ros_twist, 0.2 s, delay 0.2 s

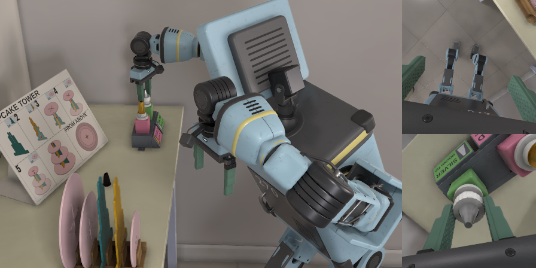R 123 -764 136, 0 0 -100, 87 50 0, 38. L 363 49 345, 0 0 -100, 0 -100 0, 110. Base. Camera 969 937 1096, -47 -72 -51, -84 54 0

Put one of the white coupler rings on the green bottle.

right_twist: {linear: {x: 0.000, y: 0.000, z: -0.002}, angular: {x: 0.00, y: 0.00, z: -0.48}}
right_gripper: {position: 0.034}
left_twist: {linear: {x: 0.000, y: 0.000, z: 0.000}, angular: {x: 0.00, y: 0.00, z: 0.00}}
left_gripper: {position: 0.110}
cmd_vel: {linear: {x: 0.000, y: 0.000}, angular: {z: 0.00}}
